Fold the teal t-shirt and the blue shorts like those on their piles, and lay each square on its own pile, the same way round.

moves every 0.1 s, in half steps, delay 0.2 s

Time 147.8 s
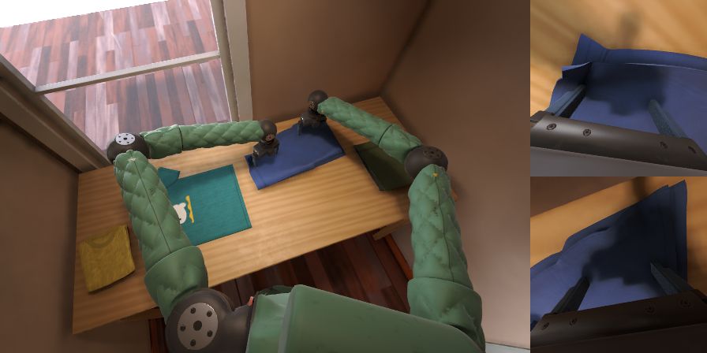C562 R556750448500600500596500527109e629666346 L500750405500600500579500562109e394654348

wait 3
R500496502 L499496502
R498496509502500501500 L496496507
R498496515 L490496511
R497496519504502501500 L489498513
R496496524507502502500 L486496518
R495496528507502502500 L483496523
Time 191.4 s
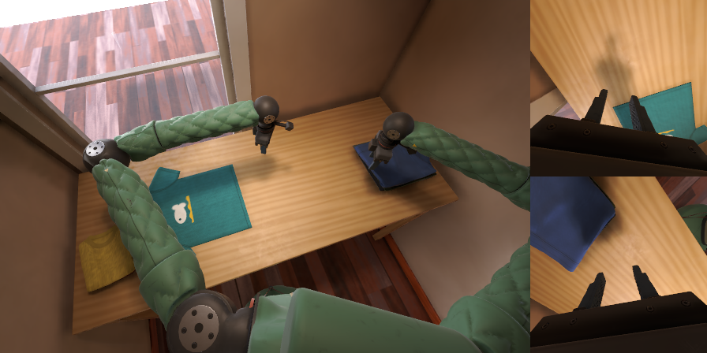C562 R603705372501600500475500403049e701650293 L498702389500600502470502405040e382651339

R443498438500520500500 L470496522498516500500
R445498437500520500500e485502522 L470496522498516500500
R448498441498518500497e483500525 L474498519500516500500
R454496448498516500500e483502525 L477498516500514500500
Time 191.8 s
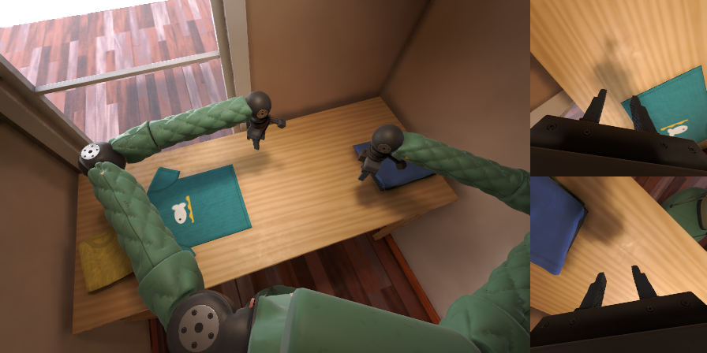C562 R592705360500600500461500408046e700650295 L492702395500600501458501409043e379651337

R460498454500514500500e483504523 L479498516498512500500
R468498461500512500500e486504520 L483496513498510500500
R471498466500510500500e486504520 L486496510500508500500
R479498472500508502500e492504516 L491496506500506500500
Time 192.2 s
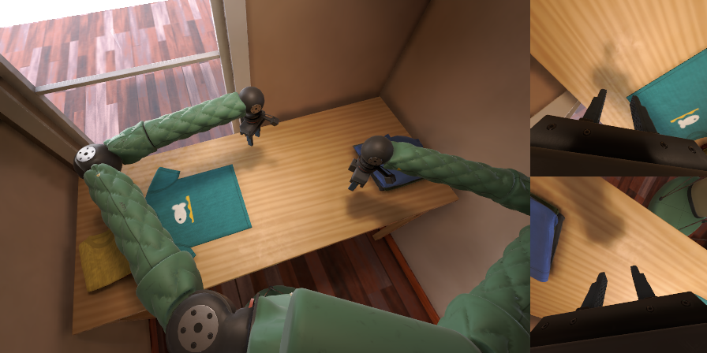C562 R583705350500600500451500413043e697650299 L488702398500600501450501413043e377651336

R484498479500506502500 L495498503500504500500
L498498500
R499496494
hold
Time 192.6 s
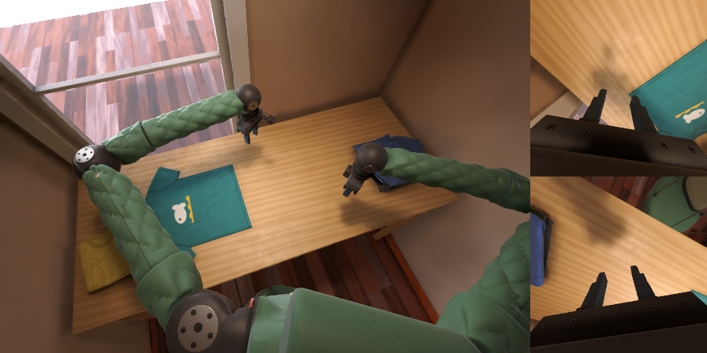C562 R577705344500600500445500417043e695650301 L485702401501600500445500417043e376651335

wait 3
R504498499
R504500499 L503496497
hold
hold
